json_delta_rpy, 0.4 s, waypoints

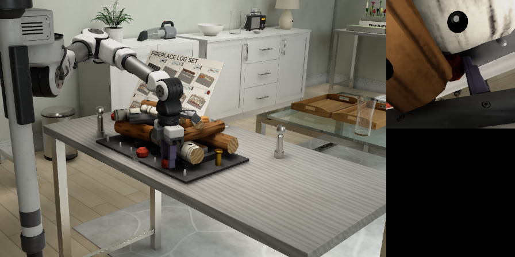R 564 -137 33, 0 1 -100, -24 -97 -1, 37. Base. Camera -304 -1169 565, 65 70 -30, 73 -68 2

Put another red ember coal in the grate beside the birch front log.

{"arm": {"position": {"x": -0.4, "y": 0.2, "z": -4.2}, "grip": 0.25}}
